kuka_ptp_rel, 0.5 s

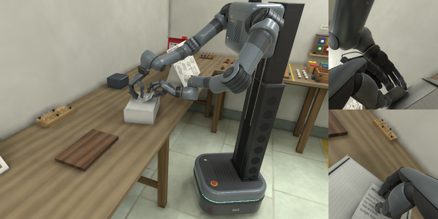R joints 48 6 -51 62 20 -78 67, 636 28 876, -22 5 -97, 95 -21 -22, 16, tips 17 30 124, 25 62 124, 6 63 125, -14 64 121. L joints 35 41 -79 105 119 69 -68, 562 41 900, 84 -15 -53, -52 9 -85, 24, tips 17 -27 124, 25 -67 125, 6 -67 124, -13 -40 67. Torso joints 738. Base. Camera 597 1164 1395, -8 -88 -47, -100 9 2

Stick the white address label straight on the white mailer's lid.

R: PTP_REL {A1 0.04, A2 -0.04, A3 0.00, A4 -0.11, A5 0.03, A6 0.04, A7 -0.02}
R: GRIP(23.2)
R: SET_index({index_x 0.0, index_y 1.3, index_z 0.3})
L: PTP_REL {A1 0.04, A2 -0.24, A3 0.05, A4 -0.56, A5 -0.08, A6 -0.22, A7 0.26}
L: GRIP(24.1)
